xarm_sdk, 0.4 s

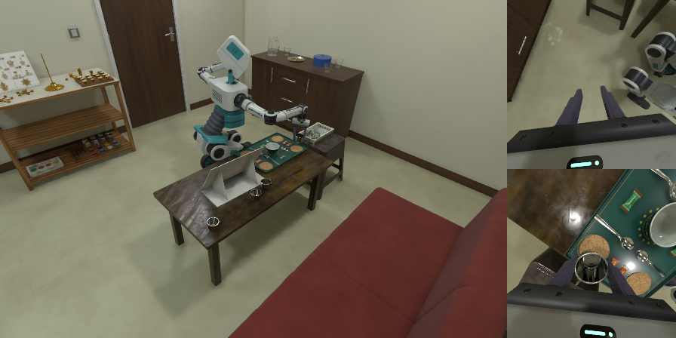R 361 -544 98, 0 0 -100, -64 77 0, 65. L 335 329 219, 18 -19 -97, -71 -71 0, 45. Base. Camera -1046 -1984 1245, 45 67 -59, 83 -55 2
right.set_servo_cartesian([361.5, -543.6, 98.2, -180.0, -0.1, -140.0])
right.set_gripper_position(432)
left.set_servo_cartesian([335.3, 328.7, 218.6, 179.9, -15.2, -45.0])
left.set_gripper_position(297)
base.move(0.0, 0.0, 0.0)

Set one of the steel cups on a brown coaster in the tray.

right.set_servo_cartesian([360.5, -543.0, 57.0, -179.9, -0.1, -140.0])
right.set_gripper_position(366)
base.move(-0.1, 0.0, 0.0)
